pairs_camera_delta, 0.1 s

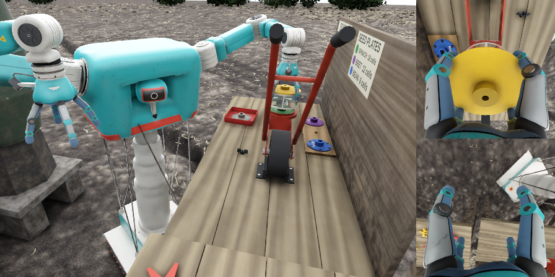R -336 -20 629, -1 88 47, 78 -29 56, 126, tips 0 -73 123, 72 0 123, 0 72 123, -72 0 123. L 312 -188 1098, -2 88 47, -86 23 -46, 116, tips 0 66 124, 65 0 124, 0 -64 124, -64 0 124. Base. Camera 1302, 1 -88 -47

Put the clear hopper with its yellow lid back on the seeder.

R: position x=+0 y=+0 z=+0 | L: position x=+0 y=+4 z=+2 grip=-15 thumb thumb_x=+0 thumb_y=-14 thumb_z=+3 index index_x=-23 index_y=+5 index_z=+3 middle middle_x=+2 middle_y=+18 middle_z=+3 ring ring_x=+18 ring_y=+5 ring_z=+3 | base forward=+0 left=+0 turn_left=+0.0
